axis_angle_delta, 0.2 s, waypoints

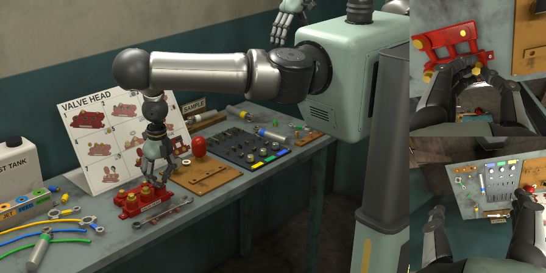R 476 -241 396, 0 0 -100, 0 100 0, 126, tips 0 -75 145, 23 74 147, 0 74 147, -23 74 147. L 477 338 62, 0 0 -100, -23 -97 0, 14, tips 0 14 144, 23 -9 144, 0 -18 147, -23 -8 144. Base. Camera -693 1105 873, 70 -57 -43, -64 -77 -3

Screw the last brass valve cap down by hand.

right position: 0.0 0.0 0.0
left position: 0.0 0.1 0.1; rotation: 0.10 0.21 0.97 0.2; gripper: 1.2; thumb: 0.0 0.0 0.0; index: 0.0 0.0 0.0; ring: 0.0 0.0 0.0
base: 0.0 0.0 0.0
